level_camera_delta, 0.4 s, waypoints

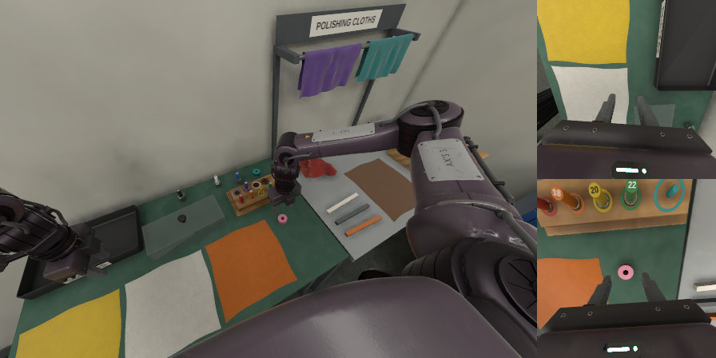R 55 605 383, 0 100 0, 88 0 48, 54. L -439 514 149, 0 100 0, -39 0 92, 39. Base. Camera 686, 0 75 66, 100 0 0

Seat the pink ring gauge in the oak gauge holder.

R504548488500500500500 L500500501 B500500500
